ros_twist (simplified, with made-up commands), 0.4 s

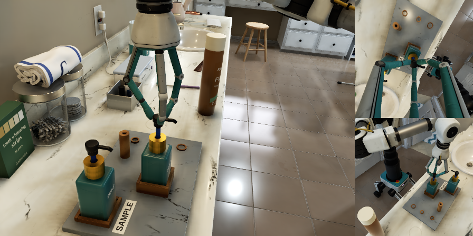R 595 -236 203, -7 1 -100, -99 15 7, 16, tips 0 -15 197, 12 8 199, -12 8 199. Base. Camera 504 241 497, 9 -85 -52, -99 -15 7

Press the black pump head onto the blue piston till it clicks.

twist: {linear: {x: -0.002, y: 0.000, z: -0.037}, angular: {x: 0.00, y: 0.00, z: 0.00}}
gripper: {position: 0.050}
thumb: {thumb_x: 0.000, thumb_y: 0.000, thumb_z: 0.002}
index: {index_x: -0.001, index_y: -0.002, index_z: -0.003}
middle: {middle_x: 0.000, middle_y: -0.003, middle_z: -0.003}
cmd_vel: {linear: {x: 0.000, y: 0.000}, angular: {z: 0.000}}
